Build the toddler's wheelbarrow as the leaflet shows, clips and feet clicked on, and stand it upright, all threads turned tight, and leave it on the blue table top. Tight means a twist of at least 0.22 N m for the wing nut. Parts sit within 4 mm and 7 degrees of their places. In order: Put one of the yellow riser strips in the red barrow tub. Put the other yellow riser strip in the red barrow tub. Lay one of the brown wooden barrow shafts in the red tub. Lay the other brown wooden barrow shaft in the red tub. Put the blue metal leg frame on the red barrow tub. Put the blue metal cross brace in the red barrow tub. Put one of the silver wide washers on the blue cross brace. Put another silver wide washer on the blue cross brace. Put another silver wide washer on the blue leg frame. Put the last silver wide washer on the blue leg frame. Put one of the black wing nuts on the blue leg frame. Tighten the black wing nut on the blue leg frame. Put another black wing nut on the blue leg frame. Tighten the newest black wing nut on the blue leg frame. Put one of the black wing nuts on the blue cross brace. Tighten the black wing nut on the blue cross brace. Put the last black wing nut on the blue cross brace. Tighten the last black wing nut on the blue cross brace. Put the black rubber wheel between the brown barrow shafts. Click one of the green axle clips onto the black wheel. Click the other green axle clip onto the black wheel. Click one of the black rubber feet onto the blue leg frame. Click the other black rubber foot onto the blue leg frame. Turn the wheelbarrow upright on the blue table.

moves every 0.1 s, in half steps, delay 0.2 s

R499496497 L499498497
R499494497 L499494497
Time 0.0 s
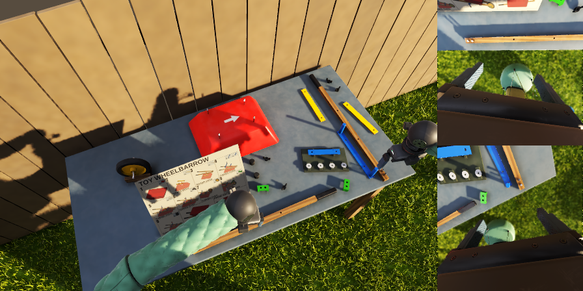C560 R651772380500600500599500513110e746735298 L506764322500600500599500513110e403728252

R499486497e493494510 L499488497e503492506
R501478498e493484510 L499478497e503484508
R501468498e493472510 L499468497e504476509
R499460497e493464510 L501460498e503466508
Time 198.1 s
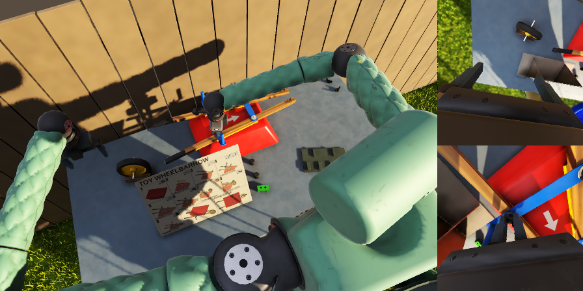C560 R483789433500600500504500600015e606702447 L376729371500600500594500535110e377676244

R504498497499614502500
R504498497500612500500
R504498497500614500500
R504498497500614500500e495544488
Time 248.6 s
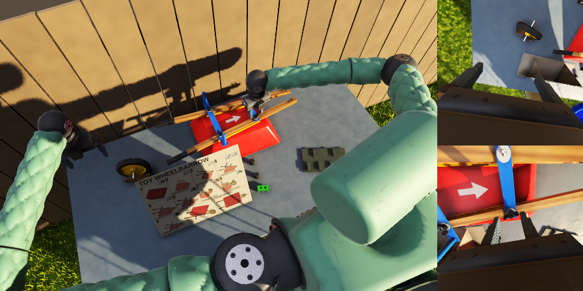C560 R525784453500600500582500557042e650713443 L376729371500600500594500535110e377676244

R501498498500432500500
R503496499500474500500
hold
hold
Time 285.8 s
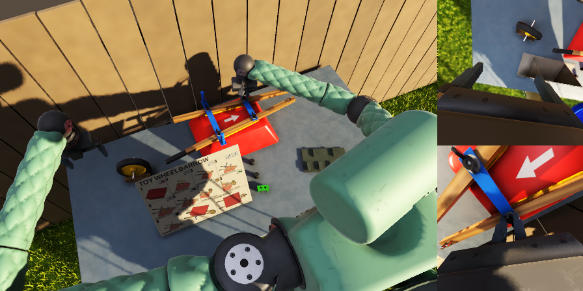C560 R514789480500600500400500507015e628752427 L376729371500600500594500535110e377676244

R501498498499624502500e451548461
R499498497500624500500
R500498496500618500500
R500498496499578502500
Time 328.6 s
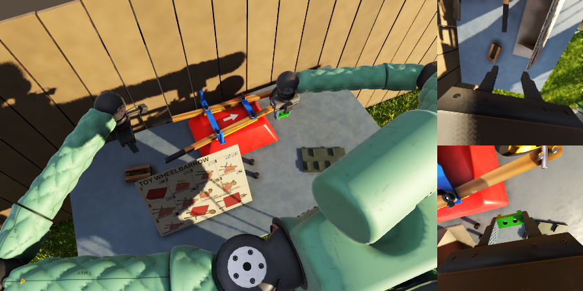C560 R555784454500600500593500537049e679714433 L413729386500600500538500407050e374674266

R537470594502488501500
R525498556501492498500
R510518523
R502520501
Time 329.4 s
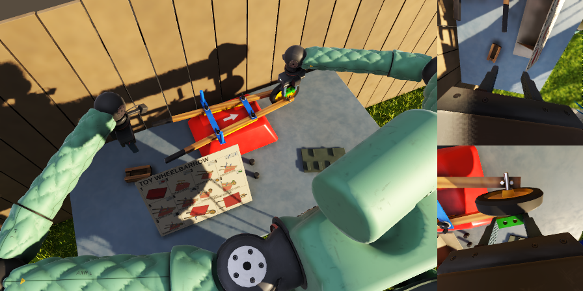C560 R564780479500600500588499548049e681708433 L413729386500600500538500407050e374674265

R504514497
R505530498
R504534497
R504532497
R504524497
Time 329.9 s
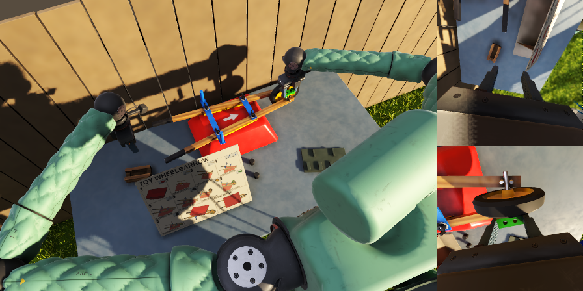C560 R565783479501600500588499548049e681709433 L413729386500600500538500407050e374674265

R504516497
R501506498
hold
R503500499499500502500
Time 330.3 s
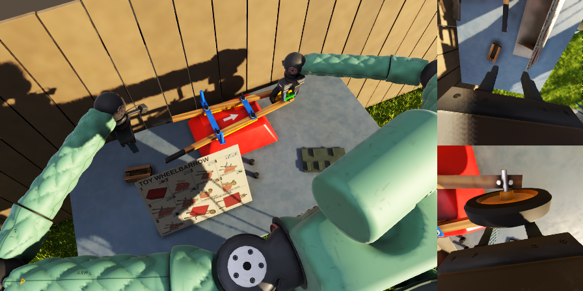C560 R565789479500600500588499548049e681712432 L413729386500600500538500407050e374674265

R503498499
hold
hold
R503506499
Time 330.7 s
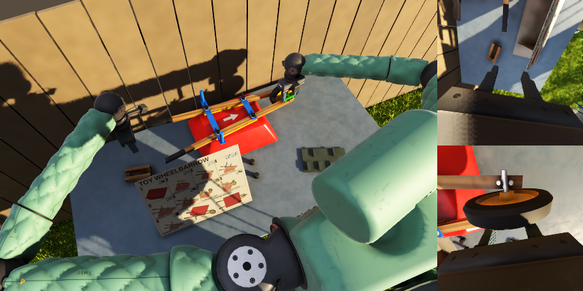C560 R565789479500600500588500548049e681712432 L413729386500600500538500407050e374674265

R503516499
R502520496
R504526497
R504528497
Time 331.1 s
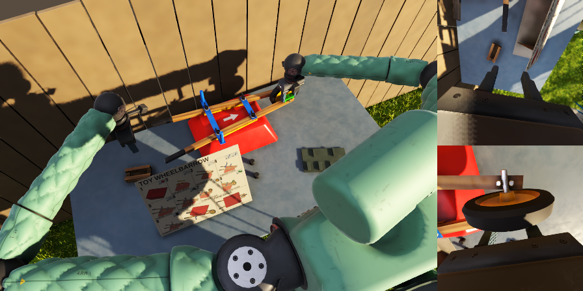C560 R565790479500600500588500548049e681712432 L413729386500600500538500407050e374674265

R504526497
R502516496
R502504496
R504498497
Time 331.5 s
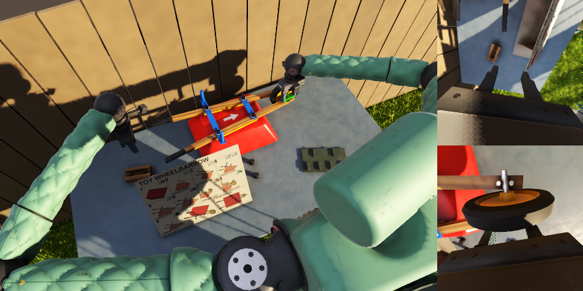C560 R565790479499600500588500548049e681713432 L413729386500600500538500407050e374674266

R504494497
R504492497
hold
hold
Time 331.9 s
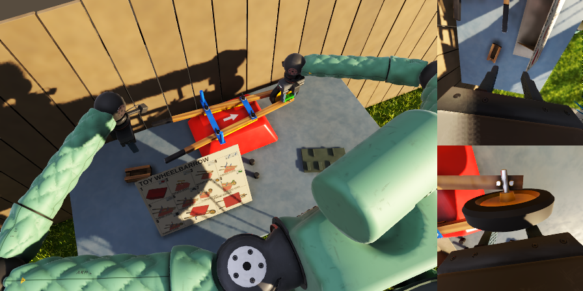C560 R565790479500600500588500548049e681713432 L413729386500600500538500407050e374674266

hold
R504492497500500500517
hold
hold
R501498498
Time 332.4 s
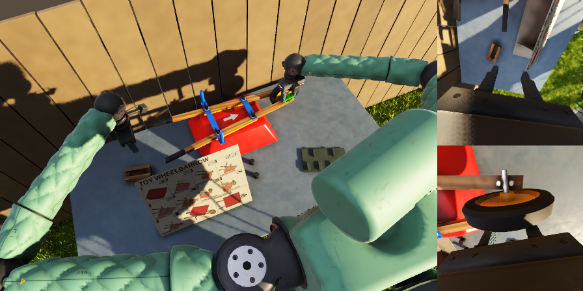C560 R565790479500600500588500548050e681712432 L413729386500600500538500407050e374674265

R501498498
R503484499
R505468494500504500500
R519466465500522500500
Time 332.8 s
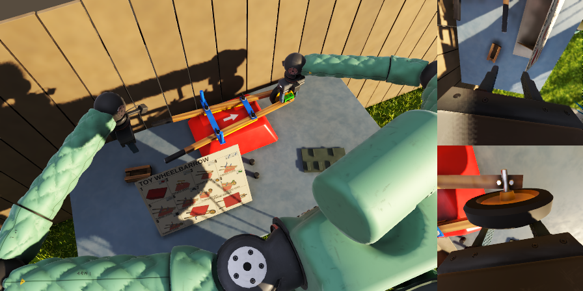C560 R565789479500600500588500548066e681712432 L413729386500600500538500407050e374674265

R535478430500542500500
R545500406500556500500
R551518394500564500500
R555528391499568502500
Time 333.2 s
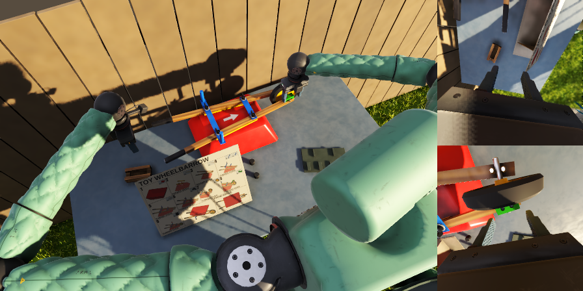C560 R568784472500600500594500534066e687710430 L413729386500600500538500407050e374674265

R555528396499568502500
R557528397498570499500
R559528397498570499500
R564530400498570499500e555502452
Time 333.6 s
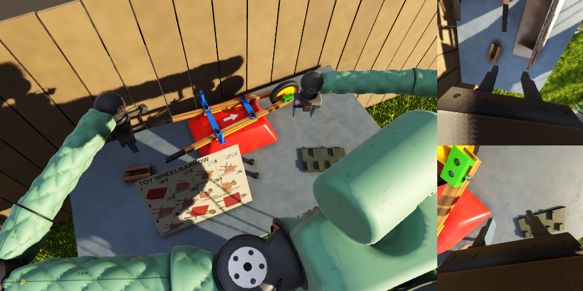C560 R579789450500600501599501486066e701713420 L413729386500600500538500407050e374674265

R564530409499568502500
R572532416499570502500
R579534424500570500500
R590538446500568500500
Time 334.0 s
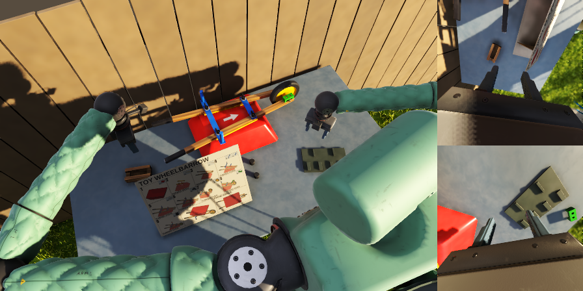C560 R592795429500600500580500440066e713714409 L413729386500600500538500407050e374674266

R595540457500568500500
R587536442497570501500
R564528416499568502500
R545522393500566500500
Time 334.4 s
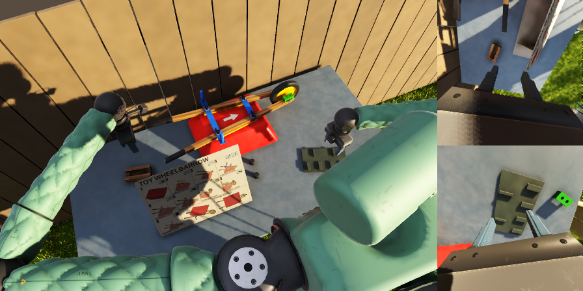C560 R610803417500600501540501408066e728709394 L413729386500600500538500407050e374674266

R527516381500560500500
R517514378498556499500e511502479
R509516396500544500500
R506524437500526500500
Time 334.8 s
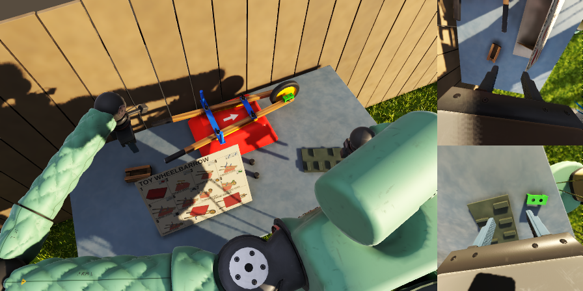C560 R620809396499600500493500400066e736705383 L413729386500600500538500407050e374674266

R502532474498510499500
R502522496
R500508500500500500500
hold
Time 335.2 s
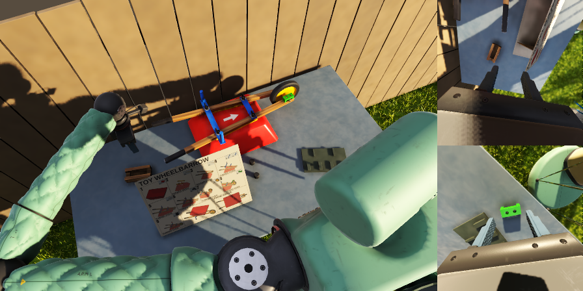C560 R622814382500600500472500404066e737707381 L413729386500600500538500407050e374674266

hold
hold
hold
R501512498
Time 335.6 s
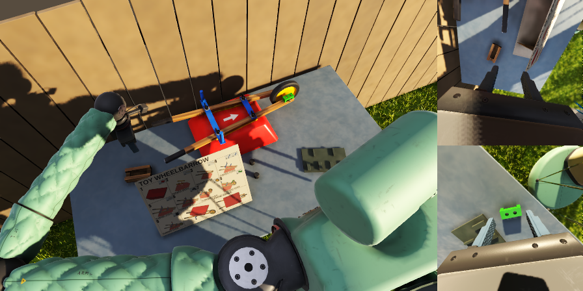C560 R622815382500600500472500404066e736708381 L413729386500600500538500407050e374674266

R499526497
R499532497
R501532498
R502528496
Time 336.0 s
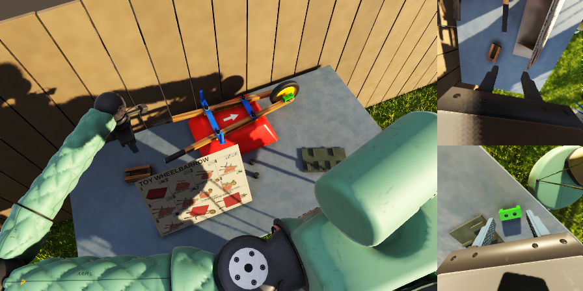C560 R621818382500600500472500404066e736710382 L413729386500600500538500407050e374674266

R501524498
R501512498
hold
hold
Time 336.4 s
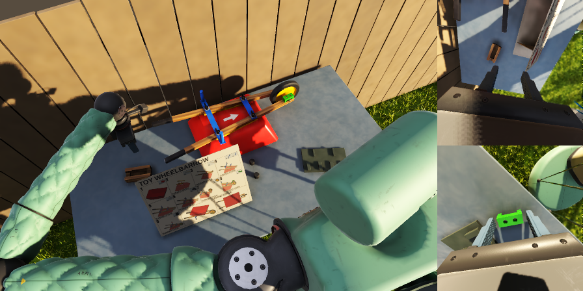C560 R621824381500600500472500404066e734714382 L413729386500600500538500407050e374674266

R503498499500502500460
R503498499500502500460
R501498498500500500460
R501498498500500500490
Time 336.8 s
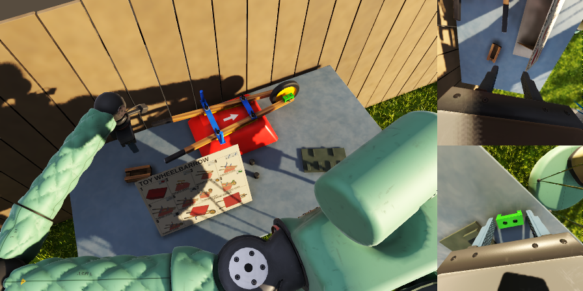C560 R621825381500600500472500404058e734714382 L413729386500600500538500407050e374674266

R501498498500500500490
R501498498500500500490
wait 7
R502482501
R500460504
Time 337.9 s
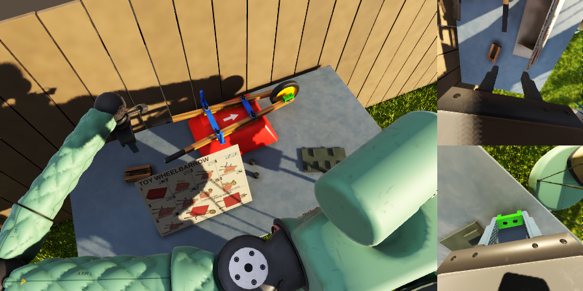C560 R621825381500600500471500404049e734714382 L413729386500600500538500407050e374674266

R491434522
R478424550502502501500
R465440583500506500500
R454466609500508500500e465518549
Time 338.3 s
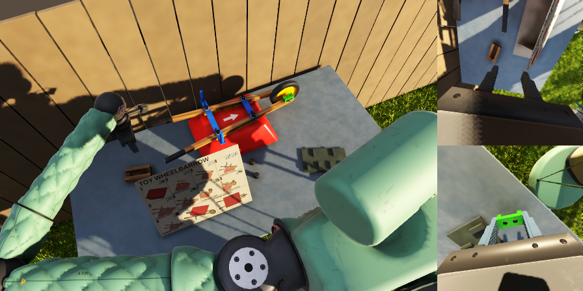C560 R621818383500600500471500404049e735710382 L413729386500600500538500407050e374674266

R448480620500510500500e454528557
R447478621502512501500e451528555
R448474615502516501500e450528553
R449466613502520501500e449524554
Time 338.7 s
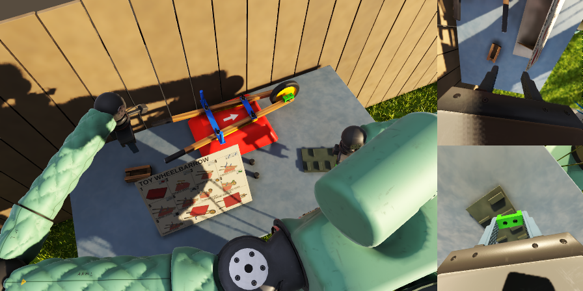C560 R611809405500600500466500406049e730712390 L413729386500600500538500407050e374674266

R453456611500526500500
R453442606500536500500
R457424590502548501500
R461406579502558501500
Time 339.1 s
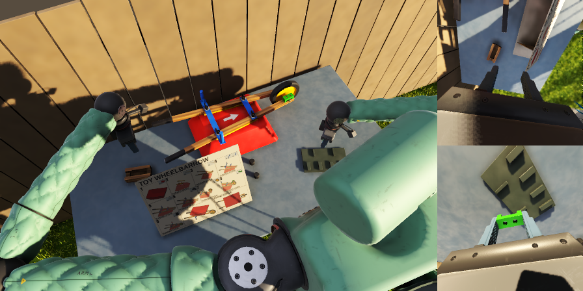C560 R600802429500600500453500412049e720716401 L413729386500600500538500407050e374674266

R461400570500554500500
R456400570500546500500
R451402576501538498500
R446406580501532498500e429494562
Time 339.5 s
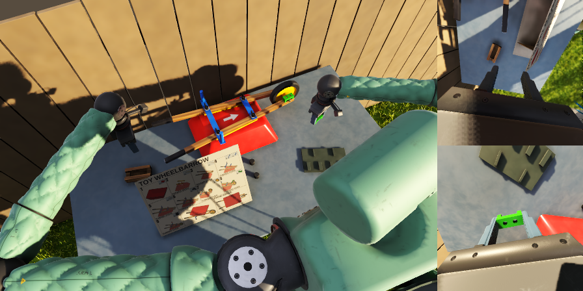C560 R591784447499600500424499436049e712717409 L413729386500600500538500407050e374674266

R444412581500524500500
R442414585502520501500
R441416586502518501500
R441422586500516500500
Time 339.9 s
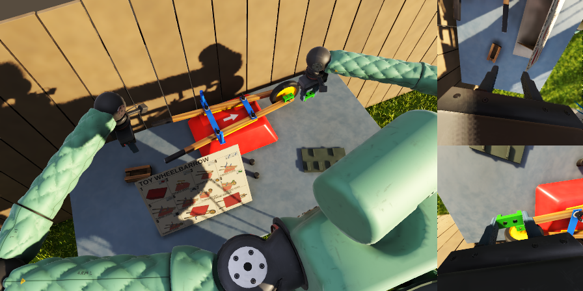C560 R580765464500600500410500456049e699715421 L413729386500600500538500407050e374674266

R440450588500514500500
R440488588502512501500
R452548570502510501500
R470596548503506499500
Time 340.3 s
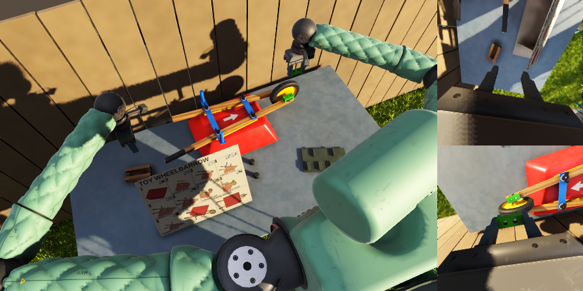C560 R566750483500600499406500467049e681713432 L413729386500600500538500407050e374674265

R488620523
R497620510502502501500
R502590501
R502560496
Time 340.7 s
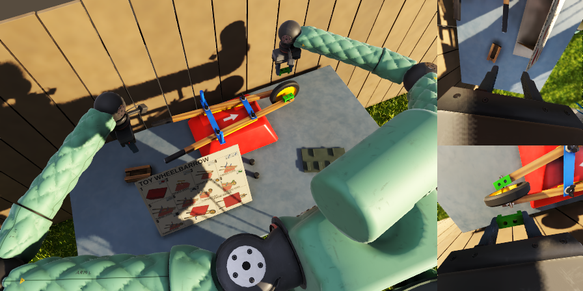C560 R558766494501600499404500472049e670719435 L413729386500600500538500407050e374674265

R504526497
hold
hold
hold
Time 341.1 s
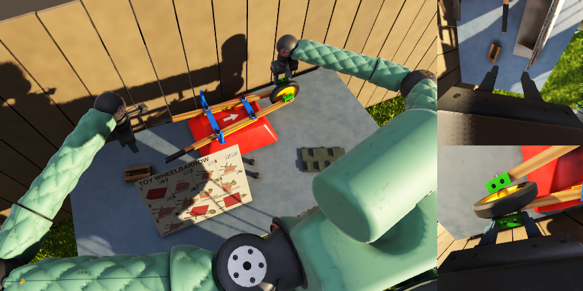C560 R558780495500600500404500473049e669725433 L413729386500600500538500407050e374674265

hold
R503498499
R503504499
R504514497
R505522496
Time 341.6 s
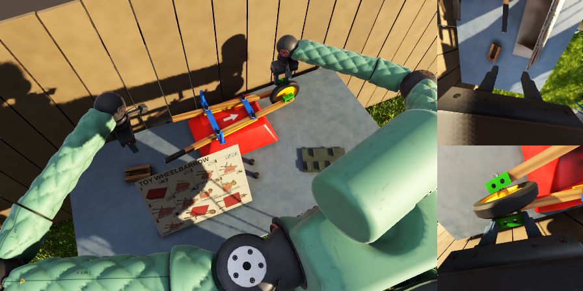C560 R558780495500600500404500473049e669725433 L413729386500600500538500407050e374674265

R505528498
R505526498
R504522500
R503514499
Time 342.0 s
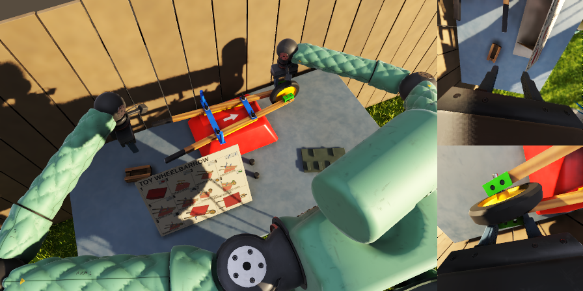C560 R558786494500600500404500473049e669726432 L413729386500600500538500407050e374674265

R503510499
R503506499
hold
hold
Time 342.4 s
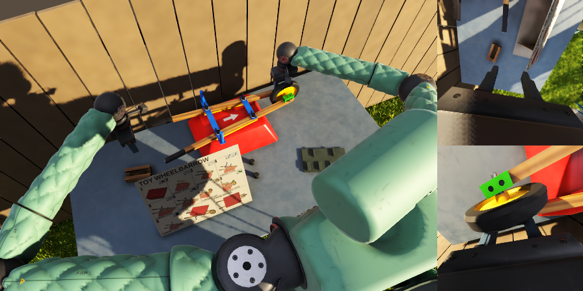C560 R558789494500600500404500473049e669728432 L413729386500600500538500407050e374674265

hold
R503506499
R503516499
R503522499
R503528499
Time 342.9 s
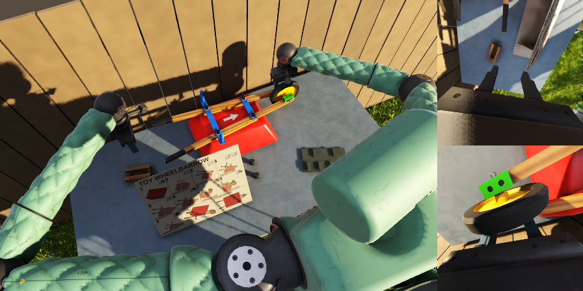C560 R558790494500600500404500473049e669728431 L413729386500600500538500407050e374674265

R503530499
R503528499
R501516498
R501504498
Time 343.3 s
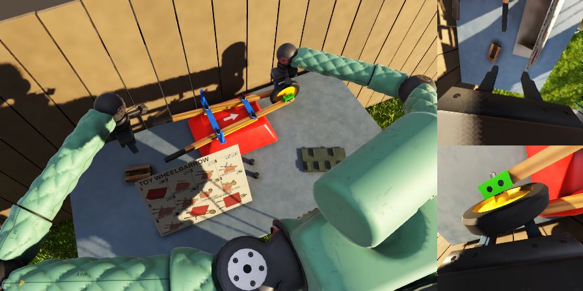C560 R559791494500600500404500473049e668729431 L413729386500600500538500407050e374674266

R503498499
R503494499
R503492499
hold
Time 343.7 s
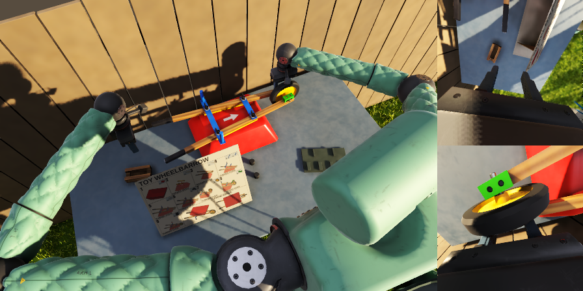C560 R558790494500600500404500473049e669729431 L413729386500600500538500407050e374674266

hold
hold
R503492499500500500517
hold
hold
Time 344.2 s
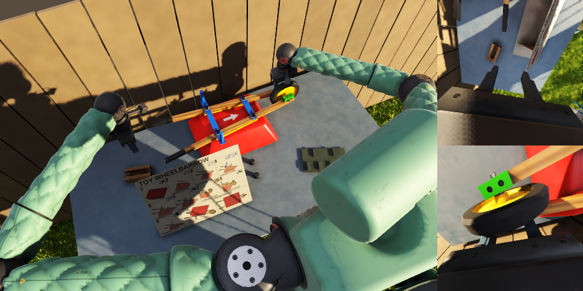C560 R558790494500600500404500473049e669729431 L413729386500600500538500407050e374674265

hold
R504496497
R503482499
R500462500
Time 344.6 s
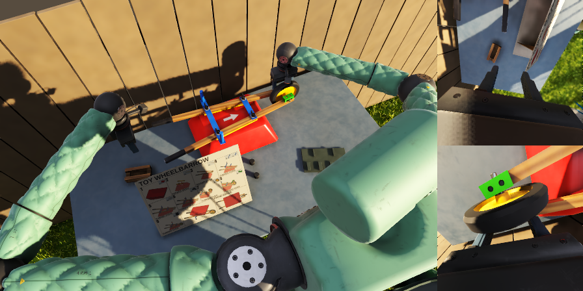C560 R558789494500600500404500473066e669728432 L413729386500600500538500407050e374674265

R493428501500502500500
R481406501500506500475
R444418502500516500500
R409448502500526500500
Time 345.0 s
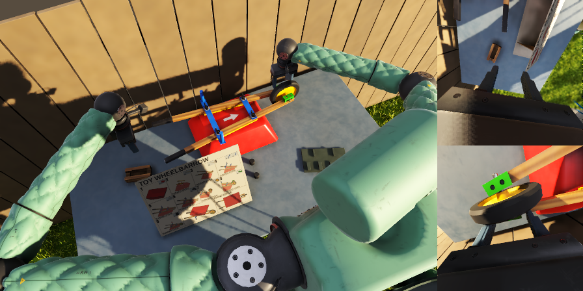C560 R558782495500600500404500473066e669725433 L413729386500600500538500407050e374674265

R386476481500534500500
R391490454500536500500
R407498419502534501500
R432496397502532501500
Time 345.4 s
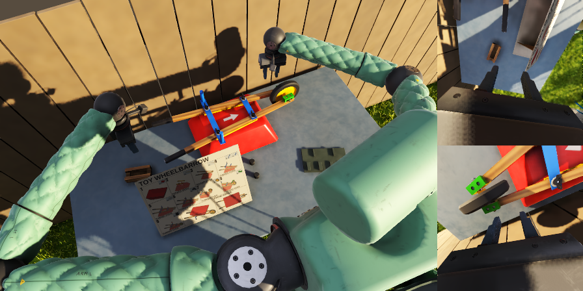C560 R541770494500600500401500490041e655724438 L413729386500600500538500407050e374674265

R455496384499528502500
R467496374499524502500
R478500373500520500500
R485500374500518500500
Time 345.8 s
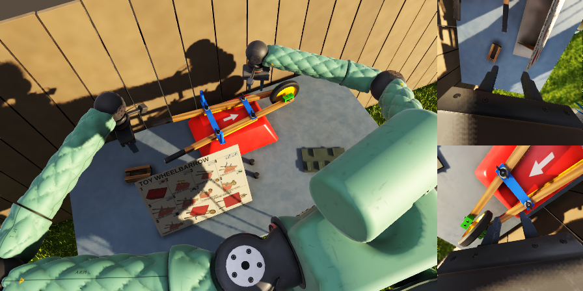C560 R525769474500600500401500513041e646730438 L413729386500600500538500407050e374674265

R491500371498518499500e492516494
R496502369497516501500e498494504
R500518376497514501500e496506498
R503538379498512499500
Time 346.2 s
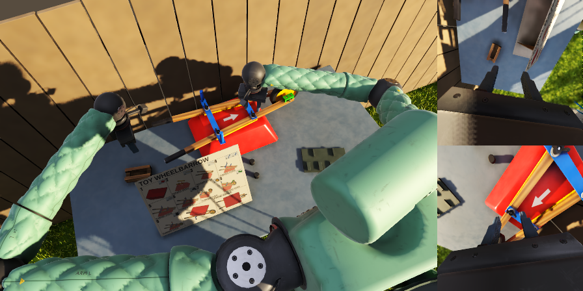C560 R521770447500600501404500527041e645736435 L413729386500600500538500407050e374674266

R501566394498510499500
R503588418500510500500
R502610440500508500500
R501618460
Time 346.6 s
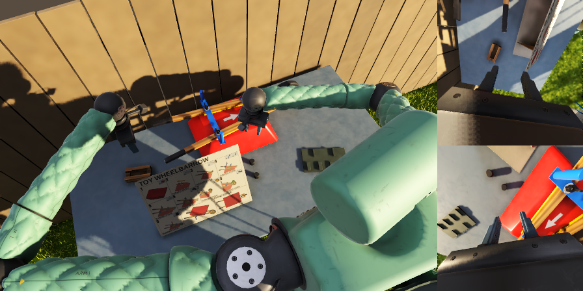C560 R520778422500600500407500536041e645741432 L413729386500600500538500407050e374674266

R501618480499502502500
R503612490
R504580497
R502552496
